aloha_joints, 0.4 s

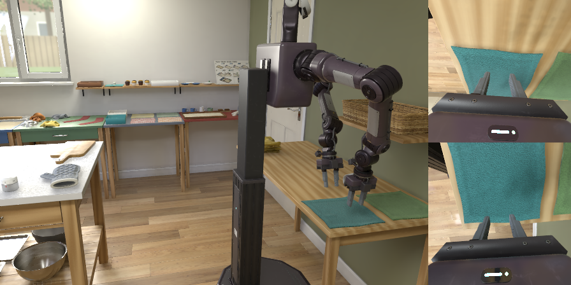R joints 53 82 -113 113 -31 -17 19, 236 -334 91, 0 15 -99, 100 -2 0, 42. L joints 67 -6 -126 89 -38 -23 87, 249 -141 90, 1 -30 -95, 100 -3 2, 42. Torso joints 933. Base. Camera -589 -1359 676, 21 94 -27, 98 -22 0
[1.175, -0.105, -2.196, 1.561, -0.655, -0.409, 1.511, 0.38, 0.924, 1.429, -1.964, 1.970, -0.536, -0.288, 0.331, 0.38, 0.933, 0.000, 0.000, 0.000]

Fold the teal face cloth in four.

[1.083, -0.104, -2.169, 1.485, -0.647, -0.429, 1.445, 0.38, 0.924, 1.428, -1.963, 1.969, -0.536, -0.288, 0.332, 0.38, 0.933, 0.000, 0.000, 0.000]
